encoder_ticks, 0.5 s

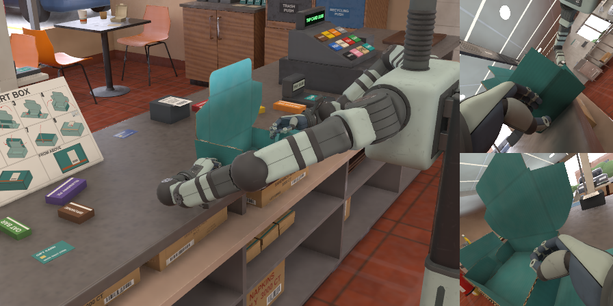R joints 91 57 44 104 -28 -15 -22, 489 -107 1023, -15 96 -26, 99 15 -1, 0, tips 16 45 95, 17 52 102, 4 59 103, -8 69 102. L joints 65 53 83 63 -16 -76 -105, 511 216 989, 5 -77 -63, -4 63 -77, 26, tips 13 -20 104, 17 -59 105, 3 -58 105, -11 -59 102. Torso joints 816. Base. Camera -327 1323 1654, 53 -75 -39, -82 -58 -2
3089,2697,2554,3233,1724,1878,1801,0,16,45,95,17,52,102,4,59,103,-8,69,102,2785,2656,2995,2763,1866,1187,855,26,13,-20,104,17,-59,105,3,-58,105,-11,-59,102,816,0,0,2048

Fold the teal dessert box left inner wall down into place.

3078,2688,2555,3214,1712,1872,1791,31,12,15,105,18,61,106,4,61,105,-10,60,102,2785,2654,2996,2759,1867,1185,855,27,13,-20,104,17,-59,105,3,-60,106,-11,-59,102,815,0,0,2048
